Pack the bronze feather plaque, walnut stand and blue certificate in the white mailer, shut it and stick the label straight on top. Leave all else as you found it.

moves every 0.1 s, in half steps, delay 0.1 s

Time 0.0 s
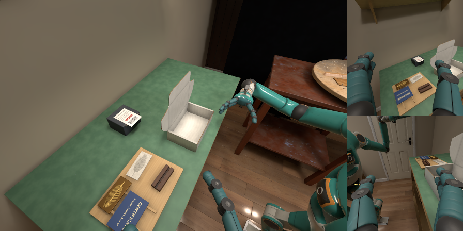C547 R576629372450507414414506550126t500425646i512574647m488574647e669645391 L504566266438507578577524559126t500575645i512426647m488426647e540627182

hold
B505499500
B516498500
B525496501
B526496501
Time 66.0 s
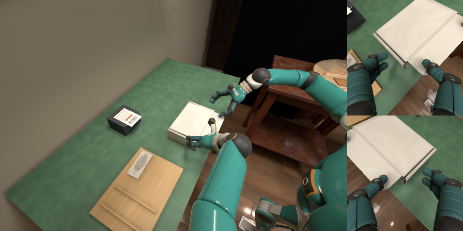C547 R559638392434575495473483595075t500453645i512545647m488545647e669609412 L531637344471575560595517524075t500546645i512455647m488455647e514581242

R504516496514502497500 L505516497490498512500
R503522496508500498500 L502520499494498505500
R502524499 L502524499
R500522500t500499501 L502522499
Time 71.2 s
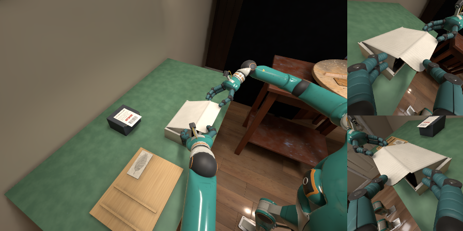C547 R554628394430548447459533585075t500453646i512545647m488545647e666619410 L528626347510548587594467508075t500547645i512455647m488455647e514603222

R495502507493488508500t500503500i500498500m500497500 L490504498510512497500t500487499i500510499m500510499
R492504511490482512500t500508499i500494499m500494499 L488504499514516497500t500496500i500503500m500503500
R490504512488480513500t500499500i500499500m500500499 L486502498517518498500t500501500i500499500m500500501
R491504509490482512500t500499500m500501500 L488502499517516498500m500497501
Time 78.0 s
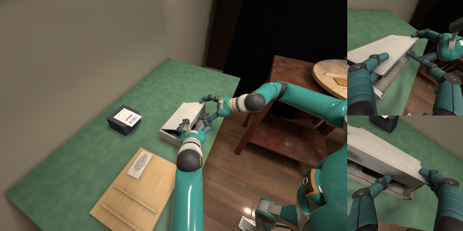C547 R538633383432561542517458589064t500462646i512537646m488549647e632617405 L526624354521538590593463494067t500543645i512458646m488460646e514608226

R500510496503500505500 L509504500504500507500
R503512496505500509500 L511508499505502509500
R504514496507500510500 L511510499507502510500
R502518495507500510500 L511514499508502512500m500503500
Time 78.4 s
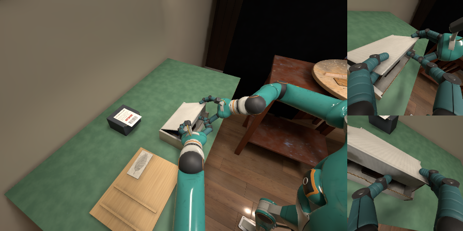C547 R538634383430557543519457588064t500462646i512537646m488549647e634619405 L526626353519537591594467494067t500543645i512458647m488459647e514608225

R502518495504502507500 L513516498506502513500i500504500
R503512496491506496500 L513516498506502513500
R502508499481506485500 L513518498509502513500
R505508502479500490500 L512520496509502513500m500502499
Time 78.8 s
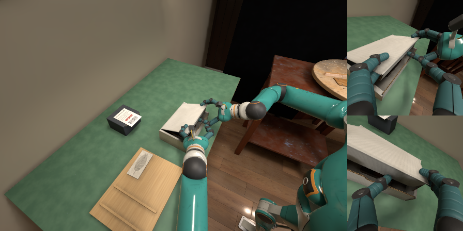C547 R539637382428553545522455587065t500462646i512537646m488549647e635621404 L527629353516534593596474492067t500543645i512458647m488459647e515611223

R510510506481492498500 L513520498506502513500
R513508513483486502500 L511516499506502513500i500504499e503516496
R517504516485486501500e555488519 L508514498505500511500e503514496
R521498514491492500500 L504512498504500507500m500499500e503512496
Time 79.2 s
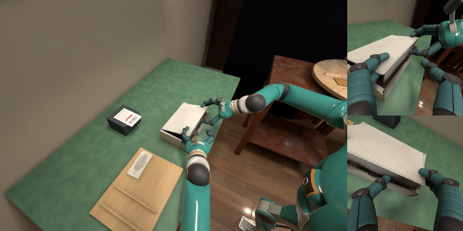C547 R541639383430563533515468593064t500460646i512537646m488545647e640620406 L529633352514529595598485490066t500543645i512459647m488461646e516615222

R521490514495496503500t500498500i500504501 L502506499
R515480512490496507500 L502506499499500503500i500503500
R507470510483492511500i500504500 Lm500497501
R501466506475486513500 Li500502500
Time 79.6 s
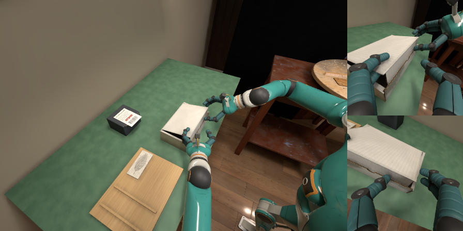C547 R545637385428564526511473596064t500459646i512538647m488542647e649617409 L530635352513527595599488490066t500543645i512459646m488461646e516617221

R498472505479488511500
Lm500497500
hold
L500500500500500500500m500497500
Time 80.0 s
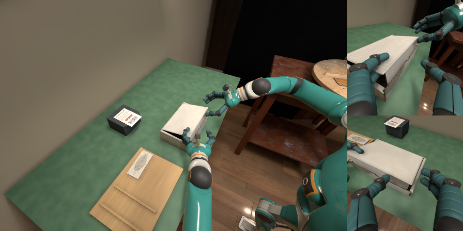C547 R545631386421561511505488599066t500458646i512541647m488541647e655615411 L530635352512527595599489491067t500543645i512459647m488460647e516618221

R500496500498498501500
R498492501495496503500 Lm500496500
R494488496491488505500 Lm500496499
R489486488487476502500
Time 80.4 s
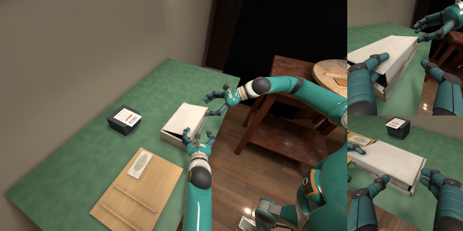C547 R545630386421560509504490599067t500458646i512541647m488541647e656615411 L530635352512527596599489491067t500543645i512459647m488460647e516618221

R487488482488470499500
R484488481490468498500 Lm500496500
R478498475495466498500
R472508471501466497500 Lm500495500
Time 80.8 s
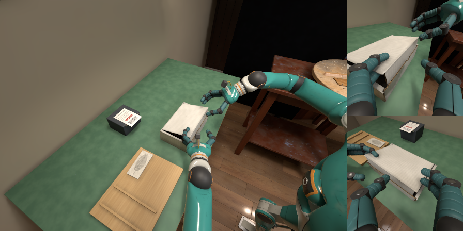C547 R542628383420560491487497599067t500458646i512541647m488541647e656613411 L530635352512527596599488491067t500543645i512459646m488460646e516618221

R474516475503472496500
R483520484502478495500
R492522493502484495500
R496518497502490495500
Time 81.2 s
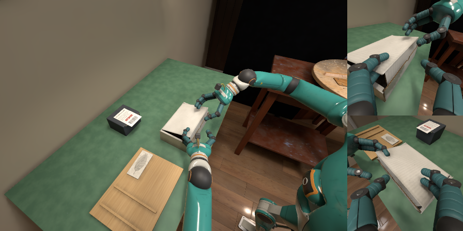C547 R537631377427562471463499593067t500458646i512541647m488541647e649615410 L530635352512527596599488491067t500543645i512458646m488459647e516618221

R499510498501494497500
R499504498 Lm500495500
hold
hold
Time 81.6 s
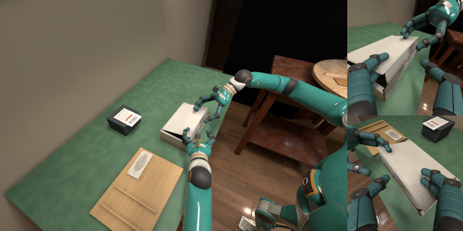C547 R537633376430564468458499591067t500458646i512541647m488541647e648616410 L530635352512527596599488491067t500543645i512458646m488459647e516618221

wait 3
R498502501
hold
R500502500m500501500
hold
L499500498
L497500495
L492500488
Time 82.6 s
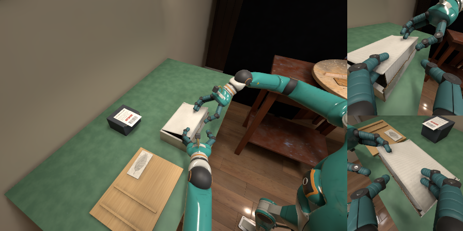C547 R537633376430564468458499591067t500458646i512541647m488541647e648616410 L530635352512527596599488490068t500543645i512458647m488458647e516618221

L488500481
L487500478498502501500
L486498471i500503501m500497500
L480498465
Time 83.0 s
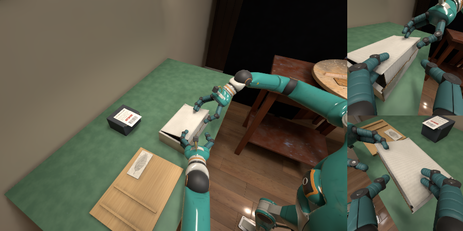C547 R537633376430564468458499591067t500458646i512541647m488542647e648616410 L527635348513527595599489490068t500543645i512459647m488457647e516613218

L482498469e503472471
L485498479i500502500m500498500
L492500488
Li500501499m500499499
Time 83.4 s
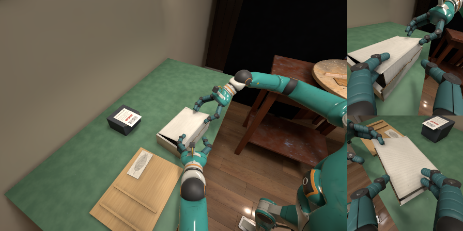C547 R537633376430564468458499591067t500458646i512541647m488542647e648616410 L524635342513527595599488490067t500543645i512460647m488457647e516607212

hold
Rt500500499 Li500500499
Lm500499500
R502496499 L503500505i500499500
R502492499 L511500517
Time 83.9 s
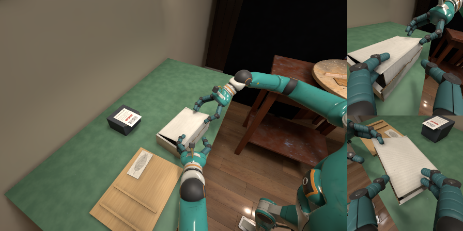C547 R537633376430564468458499591067t500457645i512541647m488542647e648616410 L524635342513528595599488490067t500543645i512460646m488457646e517608212

R502492499 L519500529m500500501
L523500537
L520500535503498496500m500502501
L516498528506498495500m500502500
